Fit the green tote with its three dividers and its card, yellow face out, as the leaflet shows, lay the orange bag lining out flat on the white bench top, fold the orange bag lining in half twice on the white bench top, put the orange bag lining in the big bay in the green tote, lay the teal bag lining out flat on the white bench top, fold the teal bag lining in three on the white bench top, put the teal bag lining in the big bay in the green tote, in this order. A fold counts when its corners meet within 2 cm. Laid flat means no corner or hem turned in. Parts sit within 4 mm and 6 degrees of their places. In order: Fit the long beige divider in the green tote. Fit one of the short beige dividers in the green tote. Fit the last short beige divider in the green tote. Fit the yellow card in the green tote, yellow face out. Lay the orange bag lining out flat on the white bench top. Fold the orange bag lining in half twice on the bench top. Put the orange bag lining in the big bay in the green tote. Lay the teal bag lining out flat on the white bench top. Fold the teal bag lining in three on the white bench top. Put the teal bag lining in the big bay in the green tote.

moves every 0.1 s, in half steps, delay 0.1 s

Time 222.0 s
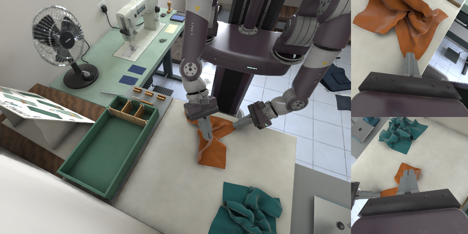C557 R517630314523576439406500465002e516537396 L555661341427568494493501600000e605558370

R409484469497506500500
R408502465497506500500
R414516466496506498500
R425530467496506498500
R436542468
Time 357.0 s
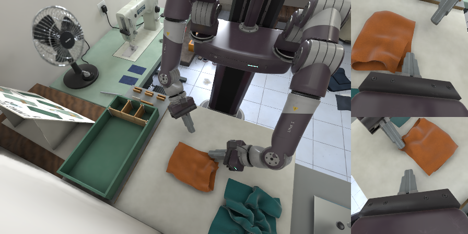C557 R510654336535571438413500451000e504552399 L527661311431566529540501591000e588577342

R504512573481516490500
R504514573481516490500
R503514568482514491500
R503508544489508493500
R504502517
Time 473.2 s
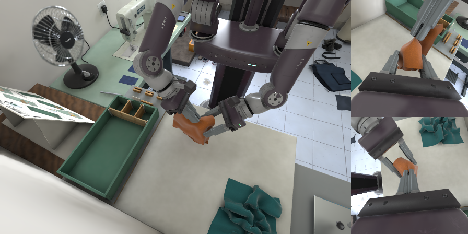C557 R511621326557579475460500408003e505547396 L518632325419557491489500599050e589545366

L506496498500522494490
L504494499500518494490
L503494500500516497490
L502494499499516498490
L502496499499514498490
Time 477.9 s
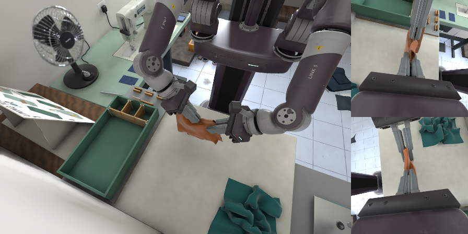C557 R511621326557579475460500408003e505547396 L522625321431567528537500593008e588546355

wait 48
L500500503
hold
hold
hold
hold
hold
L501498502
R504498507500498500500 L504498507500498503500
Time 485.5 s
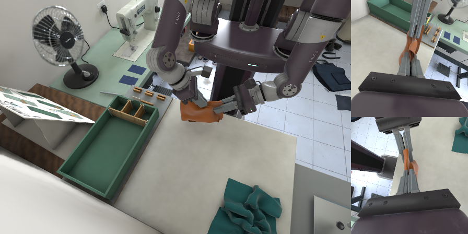C557 R519624344556583498497500400003e510543400 L530631343413550500499500600008e596541372

hold
hold
hold
hold
hold
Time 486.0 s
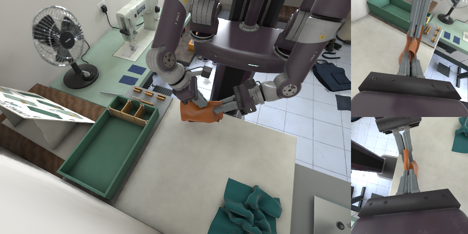C557 R519624344556583499497500400003e510543400 L530631343413550500499500600008e596541372

hold
hold
hold
hold
hold
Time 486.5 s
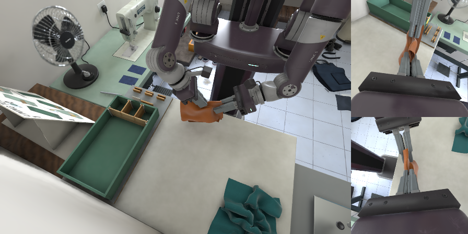C557 R519624344556583499497500400003e510543400 L530631343413550500500500600008e596541372

hold
hold
hold
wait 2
R501518504 L501518504
R502538506 L501538507
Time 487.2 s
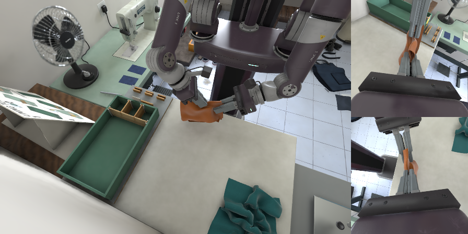C557 R519624344556583498497500400003e510544400 L530631343413550500500500600008e596542372

R500548497 L500546497
R500544484 L501544486
R502542475 L501542473
R501540467 L501540467
R500540463 L500540463
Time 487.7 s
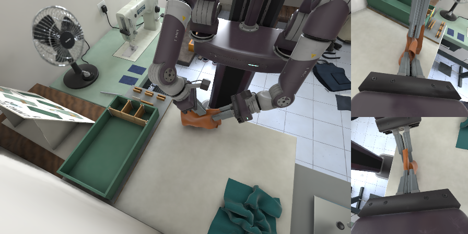C557 R519636340556583499497501400003e508552393 L530643339413550500500500600008e593552363

R499538459 L499540459
R501538457 L501538457
R501534457 L501534457
R499530459 L499528459
R499524462 L499524462
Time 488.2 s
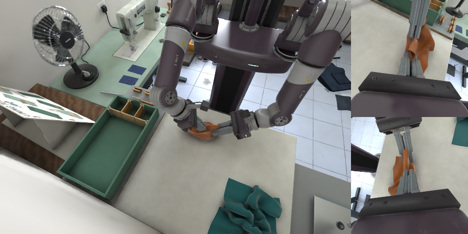C557 R519646329556583499497501400003e507563383 L530654328413550500500500600008e592563354

R500520463 L500520463
R500516463 L502516465
R500510466 L500508466
R500504472 L498504470500498500507
R500502482 L499502480
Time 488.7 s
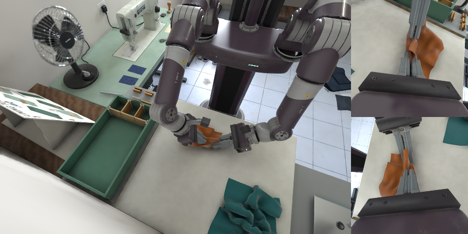C557 R519651319556583499497501400003e506572377 L529658318413550500500500600011e592569349

R500504487 L500498487500500500511
R501506489 L501496489497500497500
R501510486 L501498486498500494508
R500514484 L499498483499500490500
R499514483 L499498480501500489500
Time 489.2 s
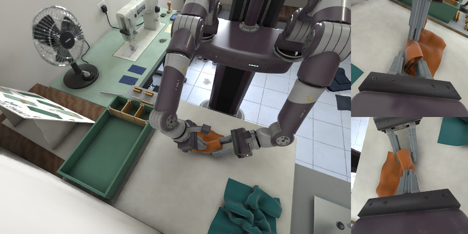C557 R519654315556583499497501400003e506578374 L529658314415552500500500600034e592569348

R500514484 L502496472499500490500
R501514486 L507496465
R501514486 L508498460499498496500
R501514486 L509494461499498496500
L515478474
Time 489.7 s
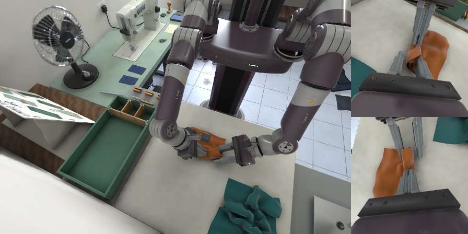C557 R518658310556583499497501400003e506585371 L530658305419558500499500600034e593569344

L522462492
L539458506499502498500
L554464515500506497500
L564470520500508497500
L568474521500508497500
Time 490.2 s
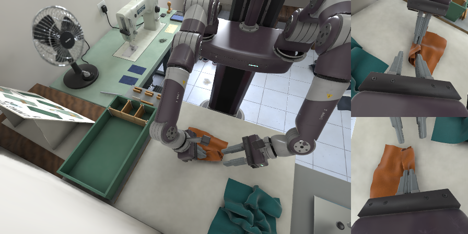C557 R518658309556583499497500400003e506585371 L540650304420559501501500600034e600561346

L570476525500508497500
L565476524502506496500
R500498503 L540484516
L515494508
L503500503500502500500
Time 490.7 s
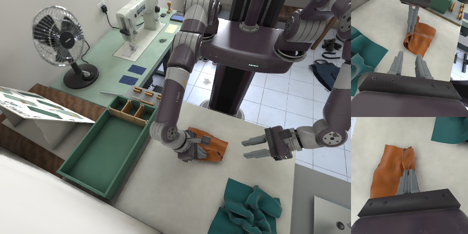C557 R519658309556583499497500400003e506586371 L554645309421561504505500600034e607555349

hold
hold
L464502504499510496514
L430506504498518488529
L412510504498522486500
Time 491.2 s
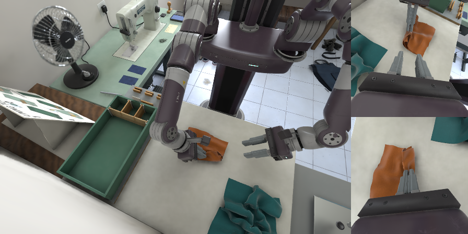C557 R519658309556583498497500400003e506586371 L550645309423563508511500599061e602556347

L414510504497520487505
L436516504498514491500
L460524505499508496500
L478532505499504498500
L485536504
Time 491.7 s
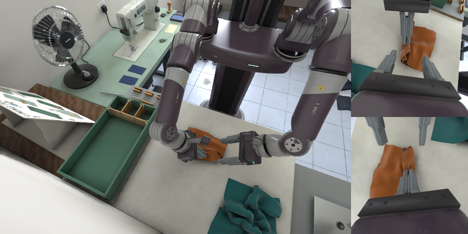C557 R518658309556583499497500400003e506585371 L533651309430570518524499597068e591562345

L491536505
L493534504500500500483
L494520500
L495506494498498501478
L496500493
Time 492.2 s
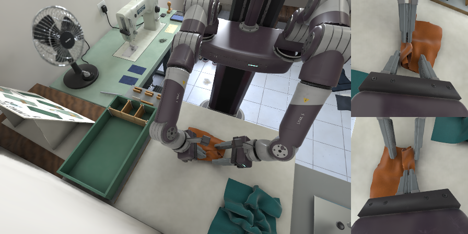C557 R518658309556583499497500400003e506586371 L530658309431570518525500597037e589568343

L496498493500500500485
L495498491
L496498493500500500490
L498498494
L498496494498500501497
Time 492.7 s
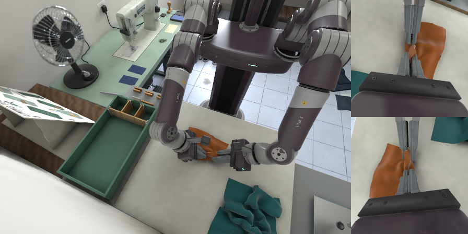C557 R518658309556583499497500400003e506586371 L529659307430569518524499597009e589570342

L497498497
hold
hold
hold
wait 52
R500498503500502500520 L501498502
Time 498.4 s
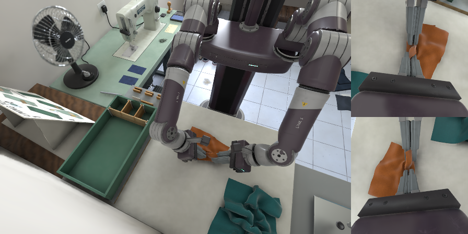C557 R518658309556583499497500400003e506586371 L529658306430569518525500597006e589570342

R497496505500504500500
R490494506500506500528
R481492505499510498500
R472494508500514500509
R465494508500516500500
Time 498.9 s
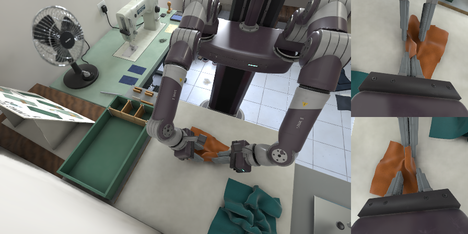C557 R515658310556583494489500401046e504582373 L529658306430569518525500597006e589570342

R461496509500516500500
R461498512500516500500
R462500514500514500500
R462500514500514500500
R471500512498510501500
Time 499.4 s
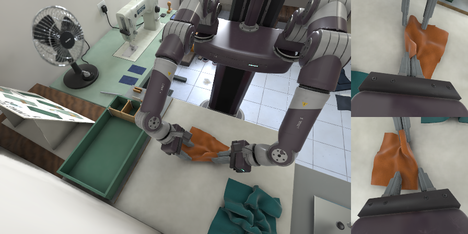C557 R504658313555582486475500403046e498579377 L529658306430569518525500597006e589570342

hold
R498498504501502502500
R501498502
hold
hold
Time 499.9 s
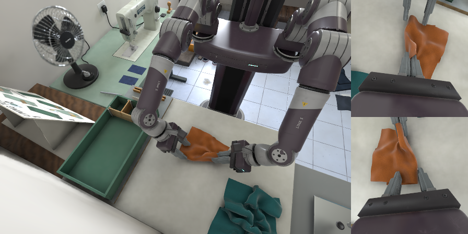C557 R502658313554583485473500404046e498579378 L529658306430569518524500597006e589570342

hold
R498474504 L502496499499500498518
R492450506 L503492495499500498526
R485440510499504498500 L508476494500500500500
R479442515499510496500e491468523 L512458493
R467444526498520494500 L513444494
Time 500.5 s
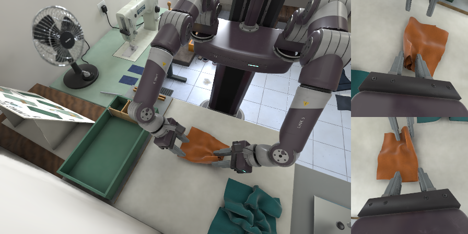C557 R500649314554582483471500404046e497571381 L530655305430570518524500597032e590567342

R454446536498528494500 L511442504499500498500
R448446538496530493500 L495458531496504493500
R447448539496532493500 L478482558496510485500
R444450539498532491500 L464500575496512483500
R447452537498530491500 L459506582495512481503
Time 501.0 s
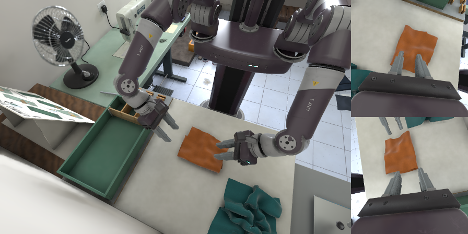C557 R488635323552578466447499415046e492557394 L529646312436575518528501596032e587557350

R467468523499518496500 L459508584493512482500
L460506583493514482500
L462508582496512483500
R503500500500500500500 L463506578494512484500
L477504551497508490500
